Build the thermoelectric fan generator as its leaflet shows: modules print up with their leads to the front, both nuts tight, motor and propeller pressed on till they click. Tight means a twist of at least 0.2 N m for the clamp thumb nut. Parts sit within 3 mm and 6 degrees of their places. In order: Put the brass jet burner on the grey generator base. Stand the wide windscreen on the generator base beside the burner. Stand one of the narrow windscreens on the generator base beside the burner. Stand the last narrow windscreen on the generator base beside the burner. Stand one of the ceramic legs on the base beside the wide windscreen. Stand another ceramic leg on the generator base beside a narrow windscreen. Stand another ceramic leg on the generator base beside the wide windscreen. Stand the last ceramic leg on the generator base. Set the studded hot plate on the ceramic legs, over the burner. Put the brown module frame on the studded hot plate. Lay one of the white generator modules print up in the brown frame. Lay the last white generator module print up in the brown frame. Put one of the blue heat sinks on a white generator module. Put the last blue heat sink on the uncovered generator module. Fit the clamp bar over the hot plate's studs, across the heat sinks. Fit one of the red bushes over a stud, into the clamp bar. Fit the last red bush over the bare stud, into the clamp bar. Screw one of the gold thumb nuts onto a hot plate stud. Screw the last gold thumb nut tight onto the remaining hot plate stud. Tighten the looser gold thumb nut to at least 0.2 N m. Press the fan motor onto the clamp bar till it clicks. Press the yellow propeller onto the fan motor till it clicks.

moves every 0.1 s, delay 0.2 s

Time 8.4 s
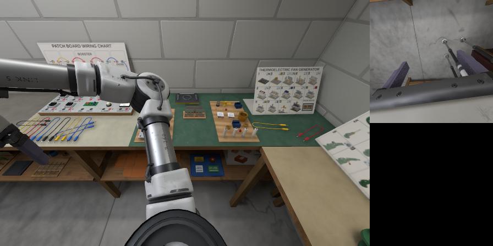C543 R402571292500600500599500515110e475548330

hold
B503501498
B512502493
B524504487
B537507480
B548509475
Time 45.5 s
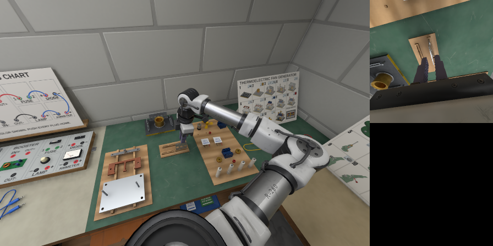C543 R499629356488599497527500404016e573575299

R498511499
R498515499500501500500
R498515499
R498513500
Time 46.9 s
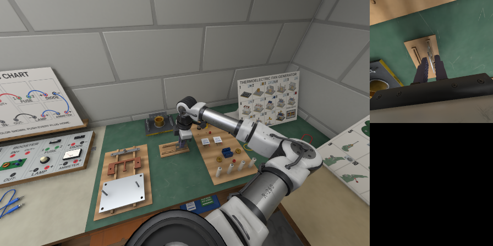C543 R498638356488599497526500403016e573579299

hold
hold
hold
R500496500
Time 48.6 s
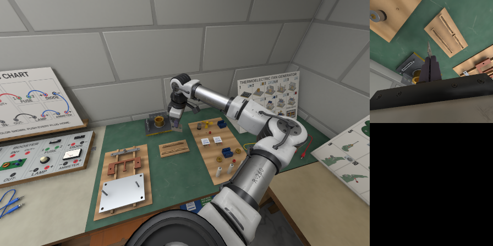C543 R490620376488599504466500406001e560567312

R489501534501527500500
R489503534501528500500e476502519
R489506534501528500500
R489509532501527500500
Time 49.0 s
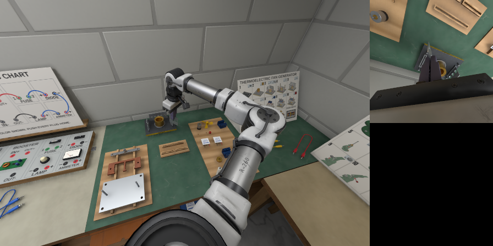C543 R486621390491599508433500426001e550566320

R491513527500526500500
R493516522500524500500
R496517515501519500500
R498514508501514500500
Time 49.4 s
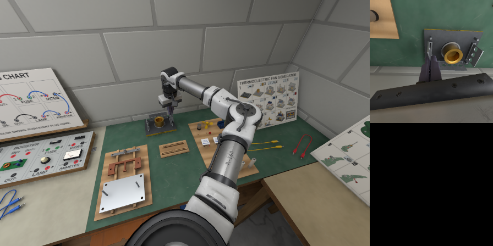C543 R482627404495599511408500460001e540569327

R499511503501508500500
R500508501
R500505500
R500502500500500500500
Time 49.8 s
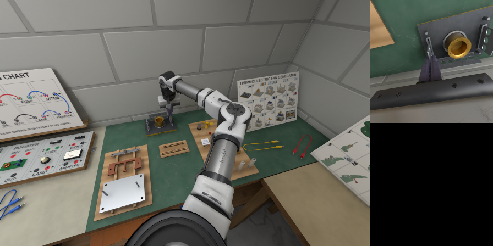C543 R481631406497599512404500473001e538571328

R500500500
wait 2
R500502500
R501504501
R501506501
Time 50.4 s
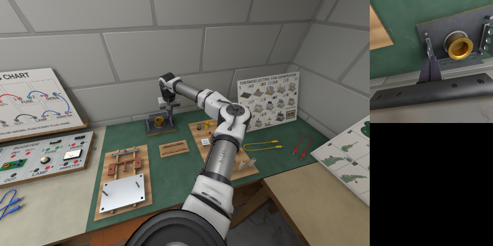C543 R481632406497599512404500473001e538571328

R500506500
R499506500
R500506500
R500506500
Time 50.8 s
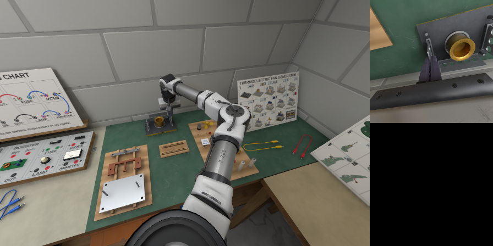C543 R481634406497599512404500473001e538573328

R500506500
hold
hold
hold
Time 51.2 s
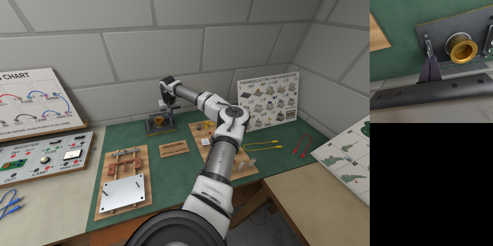C543 R481637406497599512404500473001e538574328

hold
R500501500500500500529
hold
hold
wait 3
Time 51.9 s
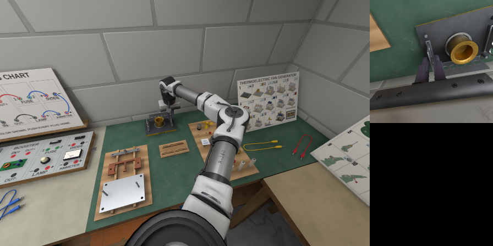C543 R481637406497599512404500473026e538574328

hold
hold
Re500504500
hold
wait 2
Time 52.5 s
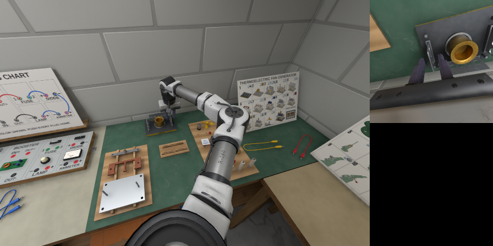C543 R481637406497599512404500473030e538575328

hold
R500500500
hold
hold
R500495500
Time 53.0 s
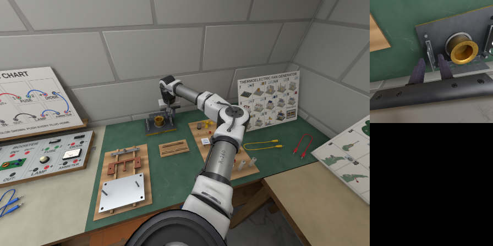C545 R480638400497599512403500474030e536576321

R500490500
R500484500
R501481499
R507477492501499500500
R515476483502498501500
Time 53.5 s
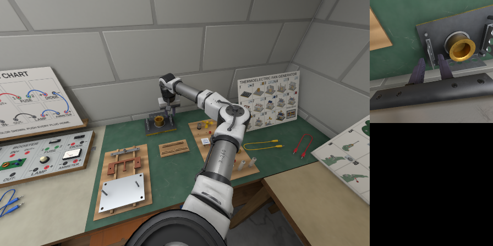C545 R480632399497599512403500474030e536573321

R525478472504497501500
R531483464504496502500
R536489460504496502500
R537493458505496502500
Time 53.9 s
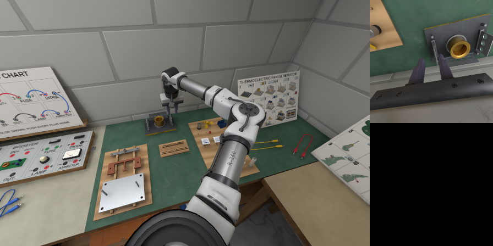C545 R487624391496599517404501471030e551568311

R537496457505495502500
R537497457505495502500
R537498457504495502500
R537497457505496502500
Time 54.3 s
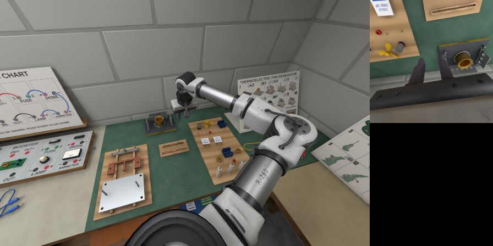C545 R503621371491597525407501464030e570567291

R537497457505495503500
R537497458505495503500
R537498458504495503500
R537498457504495503500
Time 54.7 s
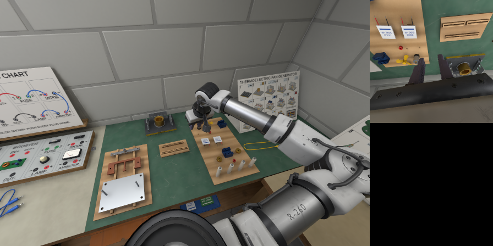C545 R518619354486594531409501458030e582571265

R537498457504496503500e506579442
R537497457505496503500e485636465
R539501457505496503500e458664488
R543504453505495503500e457621476
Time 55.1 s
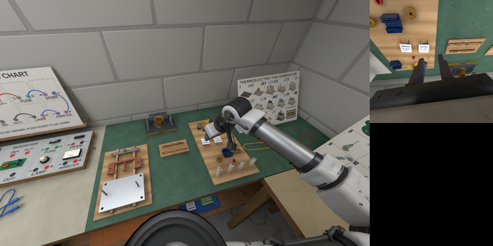C545 R532617337480591537412500452030e585595243

R543507451504495503500e463577462
R535509458504496503500
R522511474503496503500
R515514482503496503500e478526483
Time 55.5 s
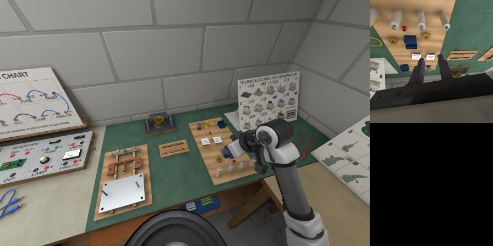C544 R547616327474587541416501446030e573627236

R510514489503496502500e478526495
R505513494e481522501
R502510498500499501500e489513502
R501506500
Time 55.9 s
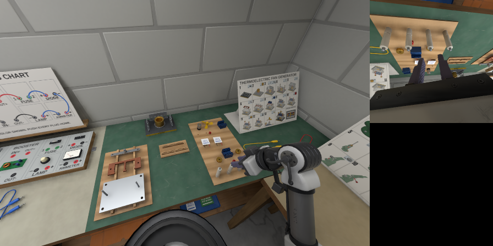C543 R554623321469584545418501442030e565639232

R501503500500500500500
hold
hold
hold
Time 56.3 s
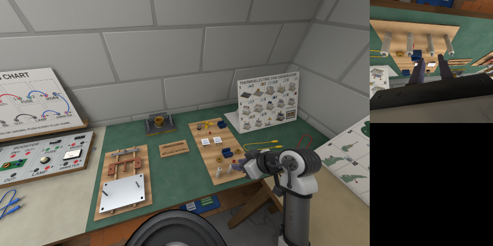C543 R554625321469584545418500442030e563640232

Re499502504
Re495508510
Re492512515
R499501501e490512515
R498505502e490510510
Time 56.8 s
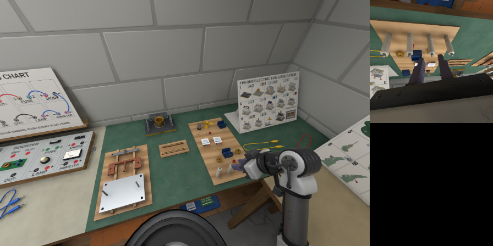C543 R554625321468584545419500442030e561643236

R496510504e490510505
R494513505e488511505
R494513506
R495512506
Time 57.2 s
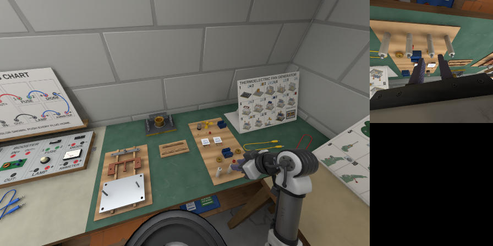C543 R552629322468584544418500442030e557648239

R497510505
R498507503
R498504502
R499502501
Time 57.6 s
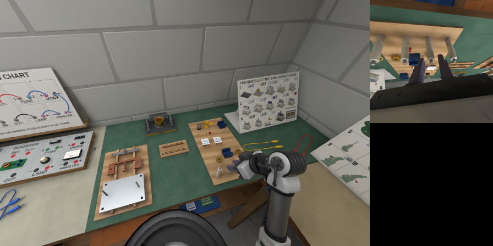C543 R551632324468584544419500442030e554650240

hold
hold
R500500500500500500478
hold
hold
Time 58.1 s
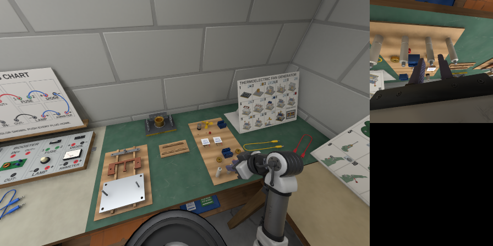C543 R551633324468584544419500442030e553651240

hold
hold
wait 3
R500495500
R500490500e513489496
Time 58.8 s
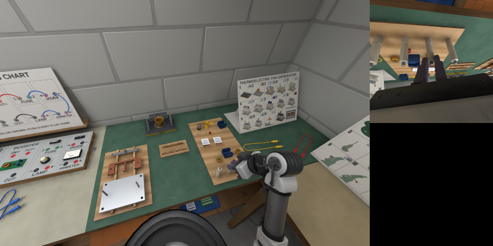C543 R551633324468584544419500442014e553651240

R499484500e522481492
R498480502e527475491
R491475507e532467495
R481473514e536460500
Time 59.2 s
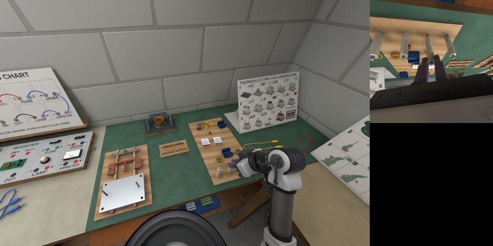C543 R550627325469584544419500442014e561644238

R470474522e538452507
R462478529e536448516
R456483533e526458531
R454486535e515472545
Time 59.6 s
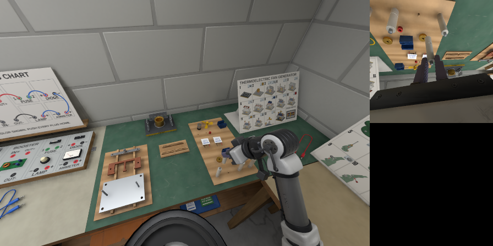C543 R537616335469584544418500442015e576624241

R453488536
R454489536
R454490536
R454490536
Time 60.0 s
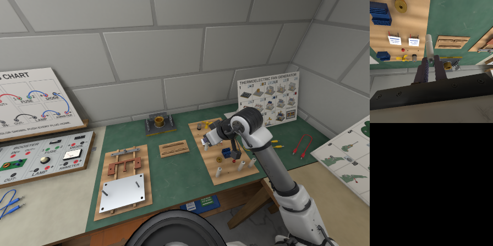C543 R519611349469584544419500442014e581613261

R453490536
R454490536
R454490536
R454490536
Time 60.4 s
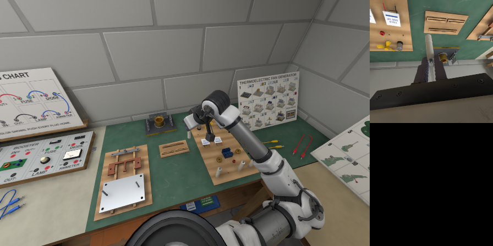C543 R502608363469584544419500442014e577604285

R454490536
R454491536
R454491535
R454490536
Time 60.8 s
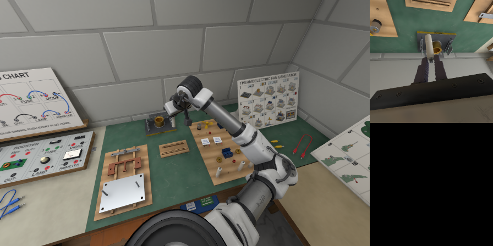C543 R483604377469584544419500442014e566595305

R454490536
R454492536e457489535
R454496536e456491531
R454501536
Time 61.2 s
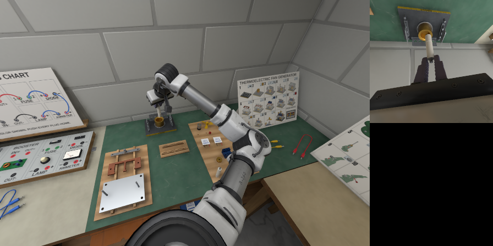C543 R464600392469584544419500442014e550588321

R456510535
R461522531
R476535520
R490543509
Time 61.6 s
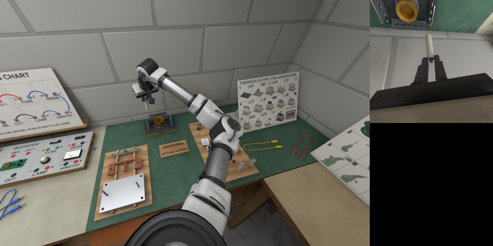C543 R445605407469584544419500442014e532586331

R499540503501500501500
R501532501
R501523500
R501517500
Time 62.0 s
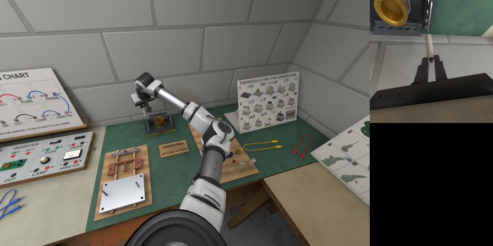C543 R444619408468584545419500442014e531594330

R500512499
R500508500
R500504500
hold
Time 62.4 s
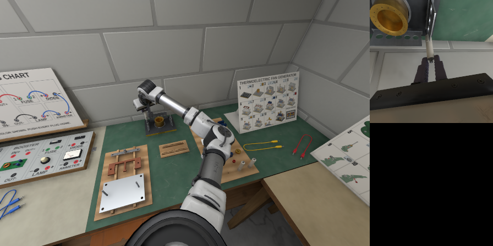C543 R444625408468584545419500442014e532597330

hold
R500500500
hold
R500501500501500501500
R500502501503500501500
R500504501
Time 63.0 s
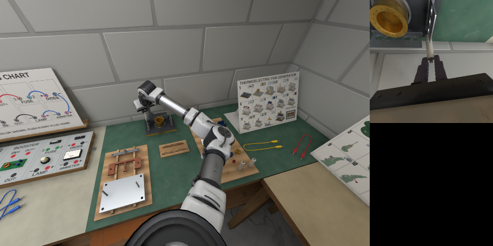C543 R444625408468583545419500442014e532597329

R500505500
R501506500
R501509500
R500511500499500500500
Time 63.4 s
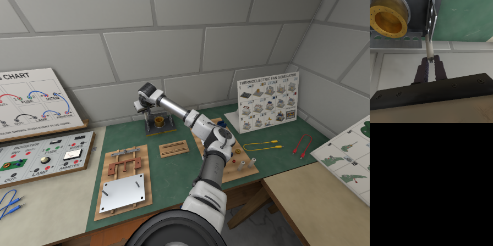C543 R444626409467582547419501442014e533599329

R500501501
hold
R500494500
R500499499501500500500
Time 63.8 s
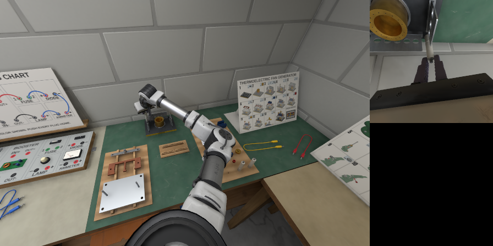C543 R442625407467582546419500441015e532597328

R500500500
hold
R501500500
R501500501
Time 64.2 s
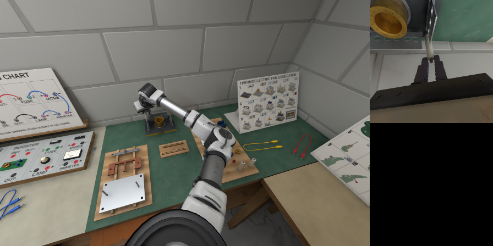C543 R444626408467582547419501442015e533598329

R501501501
hold
R500500500
hold
R500500499
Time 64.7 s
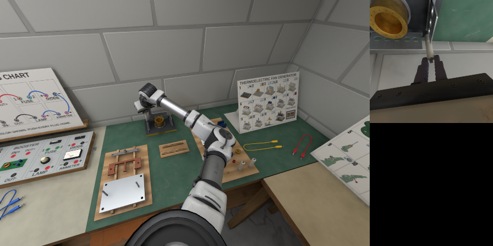C543 R444626409467582547419501442015e533599329

R501500499
R501500500
R501500501499500500500
R500501501
R500503500
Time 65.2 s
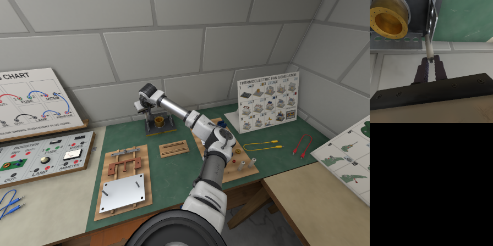C543 R444626409467582547419500442015e533599329

R500505500
R500506500
R501507500
R501507500
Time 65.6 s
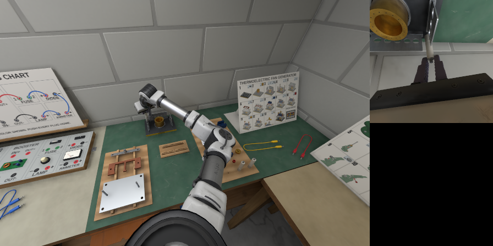C543 R444628409467582546419500442015e533599328

R500506500
R500506500
hold
hold
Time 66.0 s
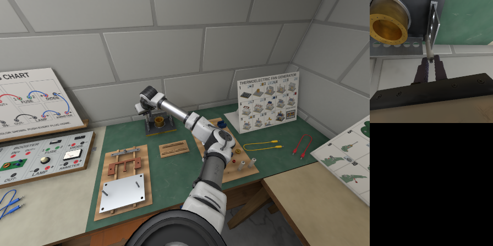C543 R444630409467582547419500442015e533601328

R500500500
hold
hold
hold
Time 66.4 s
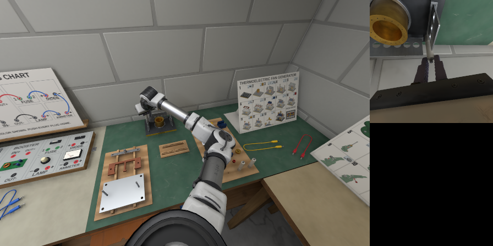C543 R444630409467582547419500442015e533601328

R500500500500500500515
hold
hold
hold
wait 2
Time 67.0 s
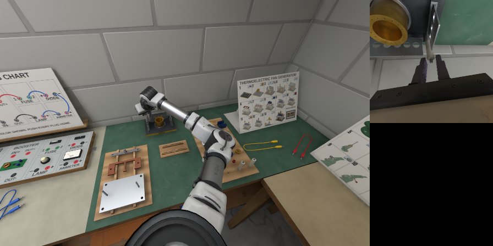C543 R444630409467582547419500442030e533601328

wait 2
R500496500
R500491500
R501485500
R502482498499500500500
R509478492498500499500
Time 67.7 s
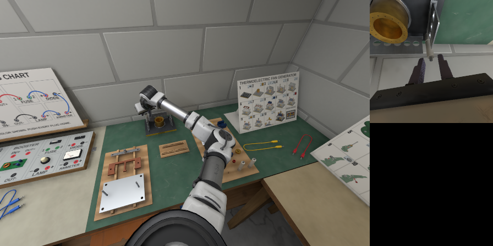C543 R444628409467582547419500442030e533599328

R517476485498500498500
R528480475497500497500
R536485467495499497500
R542491463494500496500
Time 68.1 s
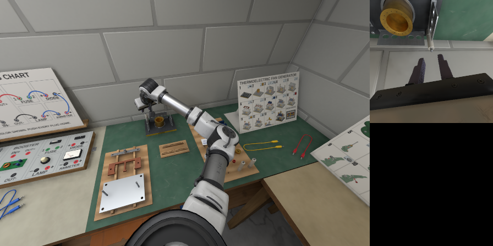C543 R447618403468584544419500441030e538593326

R543495461494500496500
R543498460493500496500
R544500460493500495500
R544500460493500495500
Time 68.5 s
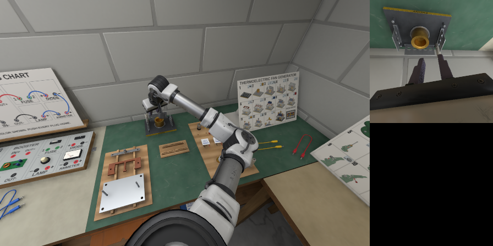C543 R465615389472588539419500442030e553593318

R544500460493500495500e529505471
R544500460493500496500e528504469
R544500460493500496500e527503467
R544500460493500495500e527500465
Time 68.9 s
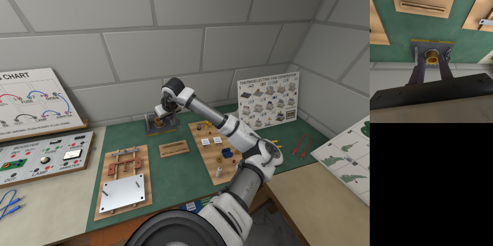C543 R485615370479593529419500442030e566594306

R544500460494499495500e528489461
R544500460493499495500e530481456
R544499459493500495500e528475453
R544499459493500496500e525475448
